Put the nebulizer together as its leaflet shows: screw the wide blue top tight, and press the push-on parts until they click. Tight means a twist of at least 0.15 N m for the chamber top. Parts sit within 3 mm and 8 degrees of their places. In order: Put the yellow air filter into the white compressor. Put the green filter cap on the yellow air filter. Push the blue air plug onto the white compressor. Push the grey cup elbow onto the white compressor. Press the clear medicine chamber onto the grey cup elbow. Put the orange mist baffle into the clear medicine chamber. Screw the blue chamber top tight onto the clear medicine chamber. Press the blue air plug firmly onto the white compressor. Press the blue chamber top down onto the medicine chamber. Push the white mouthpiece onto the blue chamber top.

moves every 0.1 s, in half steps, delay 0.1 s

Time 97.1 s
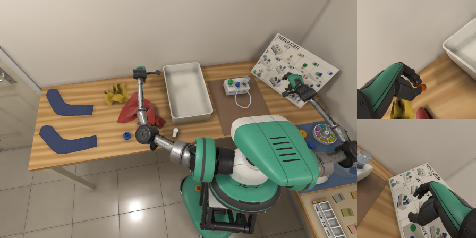C561 R672747452510590542491458590046t515516624i524577625m506577625r490540566l479539559e707724334 L454752467493599514517515403004t515465624i523445625m506445625r490460563l479461557e464733356

L628456498524512506500t500491497i499505498m500504498l500500498
L630464499524512506500t501490497r500500497l500500498
L630472499525512503500m500505498r500500497l501499498
L632476499525512501500t501490497l501499498
L632480497524514497500r500499497l500499498e515524515
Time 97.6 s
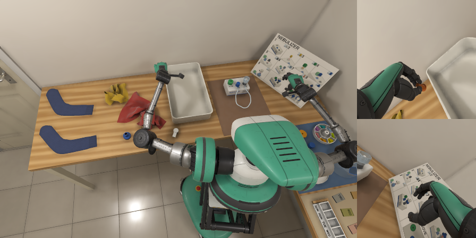C561 R672747452510590542491458590046t515516624i524577625m506577625r490540566l479539559e707724334 L487742468490593536506536407004t515464624i523446625m506445625r491460559l479460554e464737354

L632482499522514496500e523528524
L632486499515512495500e536532540
L633486501507512493500t500490497r499499499l500499499e549532554
L631490501500514492500e557528560
L631492503498514492500e563524561
